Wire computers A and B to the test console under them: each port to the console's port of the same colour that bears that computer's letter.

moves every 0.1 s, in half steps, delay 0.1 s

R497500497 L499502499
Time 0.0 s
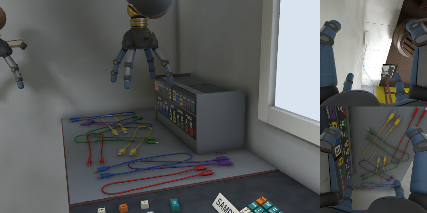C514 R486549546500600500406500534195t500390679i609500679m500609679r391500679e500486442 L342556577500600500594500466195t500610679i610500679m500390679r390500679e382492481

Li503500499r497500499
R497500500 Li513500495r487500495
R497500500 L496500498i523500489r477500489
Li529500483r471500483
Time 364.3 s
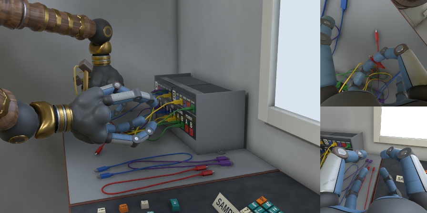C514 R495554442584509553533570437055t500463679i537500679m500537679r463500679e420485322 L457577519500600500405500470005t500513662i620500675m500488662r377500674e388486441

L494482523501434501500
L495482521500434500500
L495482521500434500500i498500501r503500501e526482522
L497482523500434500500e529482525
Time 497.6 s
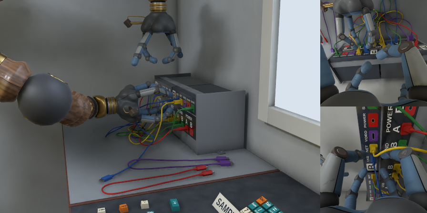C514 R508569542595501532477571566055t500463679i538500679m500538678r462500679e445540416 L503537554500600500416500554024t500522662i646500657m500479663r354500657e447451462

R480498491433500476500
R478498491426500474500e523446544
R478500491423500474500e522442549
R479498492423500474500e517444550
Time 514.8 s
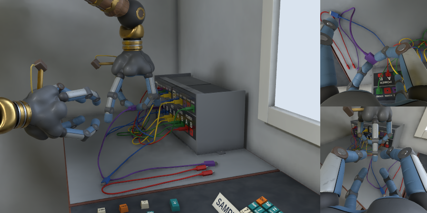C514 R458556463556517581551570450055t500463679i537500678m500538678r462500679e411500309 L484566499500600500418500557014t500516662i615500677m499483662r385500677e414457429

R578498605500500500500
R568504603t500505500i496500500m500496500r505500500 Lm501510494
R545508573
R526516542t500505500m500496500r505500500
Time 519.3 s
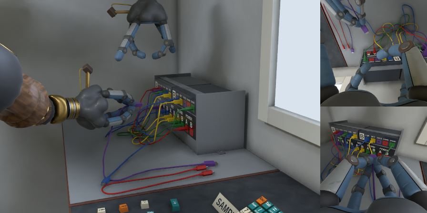C514 R479564503577512562541565436002t500487678i511499677m499509678r490501678e446523360 L496528520500600500415500552027t500523663i646500658m500477663r354500658e425444440

R507520560497548486500 L524530566500466500500t500498499i499500501m500504498r502500502e576530565
R531520559497540489500 L520534558500468497500t500496498i495500504m500506497r506500505e568528562
R553516546499526493500 L513530543500474497500t500500501i501500499m500499501r500500499e554522554
R566512531 L508522526501482499500r495500496
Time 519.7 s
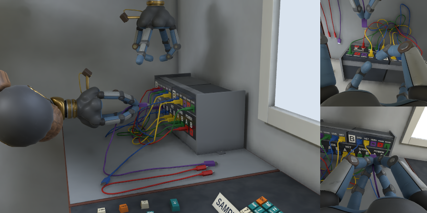C514 R483567516594505532523560423002t500487678i511499677m499508678r490501678e443543392 L502534535499600500405500530020t500520661i644500660m500481660r358500661e436449450

R569508520 L504510510r493500494
R563506517 L500502500501498499500r497500497
R552504514 Lr497500497
R538504511
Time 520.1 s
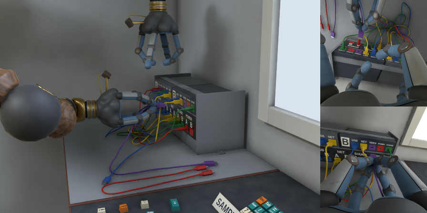C514 R498569521596504528520559422002t500487678i511499677m499508678r490501678e444543399 L503537539500600500402500522023t500522663i646500658m500479662r356500659e439452452

R520502506
R507500502500500500500
hold
hold
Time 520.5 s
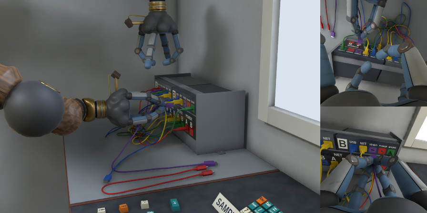C514 R503570523596504528520559422002t500487678i511499677m499509678r490501678e445542401 L503537539500600500402500522024t500522663i646500658m500478662r354500658e439452452

hold
R513500502
R528502506501498499500
R532502508
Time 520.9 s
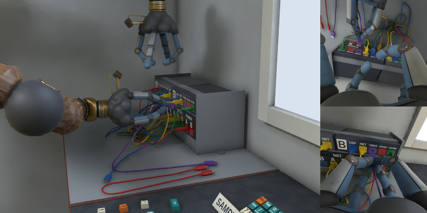C514 R504570524596504528520559422002t500487678i511499677m499509678r490501678e445541401 L503537539500600500402500522024t500522663i646500658m500478662r354500658e439452452

R525500506
R518498505
R511500503
R507500502500498500500
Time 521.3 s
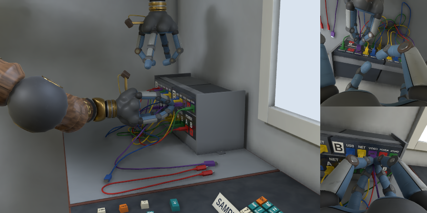C514 R511570526596504528521560423002t500487678i511499677m499509678r490501678e446540403 L503537539500600500402500522024t500522663i646500658m500478662r354500658e439452452

R507500502
R510500502
R511500500
R511500500
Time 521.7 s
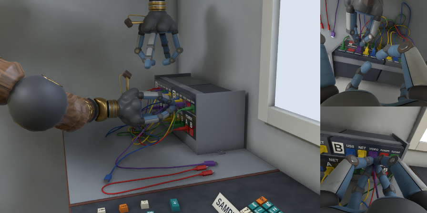C514 R512570526596504529521560423002t500487678i511499677m499508677r490501678e446539403 L503537539500600500402500522024t500522663i646500658m500478662r354500658e439452452

hold
hold
R513500499513500505500t500514492i480501488m501480487r521499486
R517500498520500506500t500518489i475501483m501474482r527499481
R517500495506500500500t500518488
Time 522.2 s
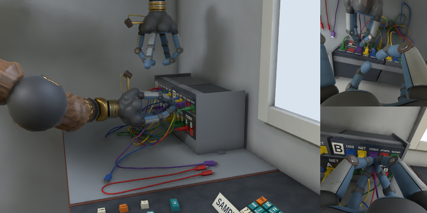C514 R512570526596504529521561423002t500487678i511499677m499508677r490501678e446540403 L503537539500600500402500522024t500522663i646500658m500478662r354500658e439452452

R518500496486502494500i475501482m501474481r527499480
R518498496475502491500
R517498498475502491500
R514500495493502498500
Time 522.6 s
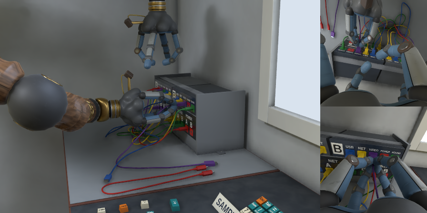C514 R513570527595503530522560423001t500487678i510499677m499508677r491502678e447539403 L503537539500600500402500522024t500522663i646500658m500478662r354500658e440452452

R516500496514502506500i475501483m501474482
R516500496514502506500
R517500495
hold
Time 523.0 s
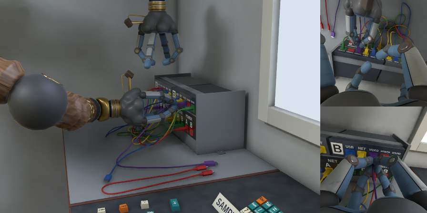C514 R513570527595504530522560423001t500487678i510499677m499507677r490500678e446539403 L503537539500600500402500522024t500522663i646500658m500478662r354500658e439452452

hold
R521500496
R526500498
R531500498
R534500498
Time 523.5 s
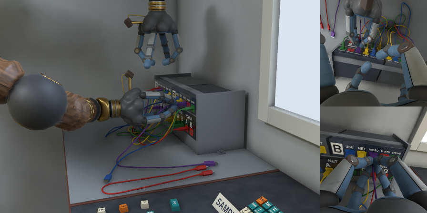C514 R513570527595504530522560423001t500487678i510499677m499507677r490500678e446539403 L503537539500600500402500522024t500522663i646500658m500478662r354500658e440452452

hold
R534500498
hold
hold
